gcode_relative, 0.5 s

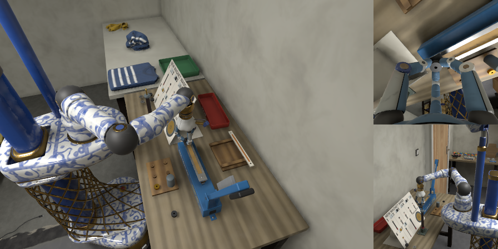R 487 -98 867, 0 -1 -100, -86 -51 0, 19, tips 0 -17 146, 15 8 146, -15 9 145. Base. Camera 294 -780 1642, 20 70 -69, 96 -30 -2

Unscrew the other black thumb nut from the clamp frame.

G91 G1 X0.3 Y-0.1 Z3.0 A0.0 B-0.1 C-11.9 S24.6
M100 (thumb) 0.0 -14.8 5.4
M100 (index) 16.6 10.3 8.2
M100 (middle) -15.2 7.6 6.4
